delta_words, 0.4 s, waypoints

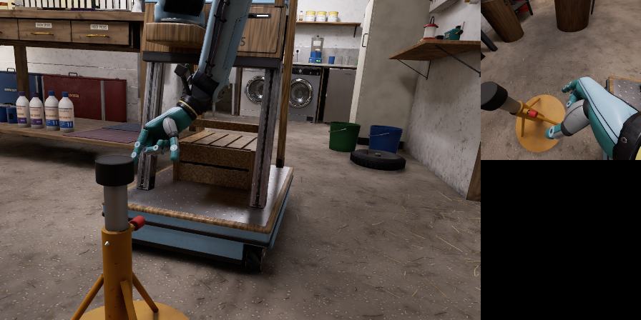R -186 186 719, 0 76 -64, -94 21 25, 61, tips 15 -4 124, 15 100 125, 6 43 74, -10 40 66, -21 39 59. Camera 578, 2 24 97, 100 -7 0

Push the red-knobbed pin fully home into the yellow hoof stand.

R up 3 away 3 tipaway 0 open 10t500492499i500505499m500500500r500500500l500501500
